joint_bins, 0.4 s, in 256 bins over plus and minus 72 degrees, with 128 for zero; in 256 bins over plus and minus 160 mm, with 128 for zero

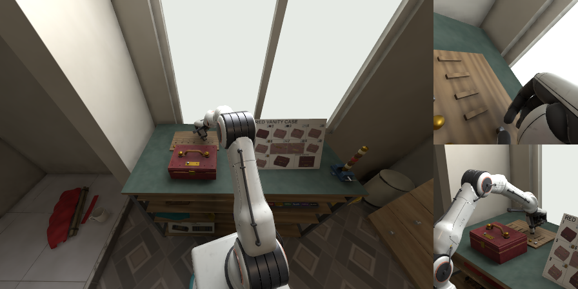R joints 5 43 80 31 20 -57, 848 -11 23, 13 -4 -99, 96 25 11, 4, tips 24 48 155, 25 86 157, 9 61 105, -14 57 94, -30 55 85. Torso joints 496. Base. Camera 22 131 709, 70 -22 -68, -30 -95 0

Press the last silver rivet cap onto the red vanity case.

128 129 128 131 127 126 7 128 128 128 128 128 128 128 128 128 128 128 128 128 128 128 128 128 128 128
